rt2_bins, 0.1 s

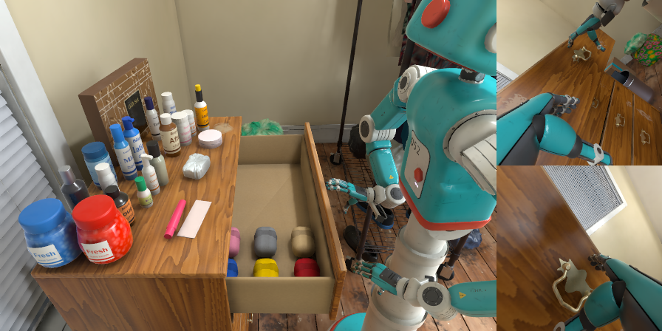R 209 -113 79, 85 0 -53, 53 0 85, 63, tips 10 -24 71, 14 87 70, 3 88 71, -8 87 69, -20 82 55. L 156 93 19, 34 -37 -87, -59 63 -50, 63, tips 10 8 81, 14 -69 82, 3 -70 83, -8 -70 80, -19 -69 68. Camera 400 563 699, 5 -81 -58, -100 -3 -5

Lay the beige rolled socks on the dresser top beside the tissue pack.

0 127 130 133 132 127 132 0 128 128 128 128 128 128 128 128 128 128 128 128 128 128 128 128 128 128 128 128 128 0 128 128 128 128 128 128 128 128 128 128 128 128 128 128 128
